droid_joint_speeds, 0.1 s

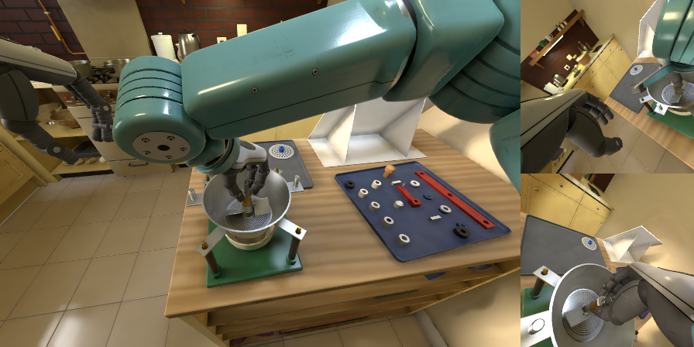R joints 131 -6 -98 98 95 -104 138, 420 38 1033, 0 1 -100, 77 -64 -1, 15, tips 15 31 124, 24 61 125, 6 63 125. L joints 133 67 -72 131 100 -98 59, 382 245 1163, 0 -1 -100, -99 14 0, 35, tips 15 -22 124, 24 -72 125, 6 -72 125. Torso joints 239. Base. Camera 180 3 1300, 74 2 -67, 3 -100 0

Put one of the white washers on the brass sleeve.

[-0.06, 0.01, -0.01, 0.01, -0.05, 0.00, 0.01, 0.99, -0.010, -0.050, 0.020, 0.010, 0.030, 0.010, 0.001, 0.032, 0.020, 0.00, 0.00, 0.00, 0.00, 0.00, 0.00, 0.00, 0.63, 0.000, 0.000, 0.000, 0.000, 0.000, 0.000, 0.000, 0.000, 0.000, 0.000, 0.000, 0.000, 0.00]
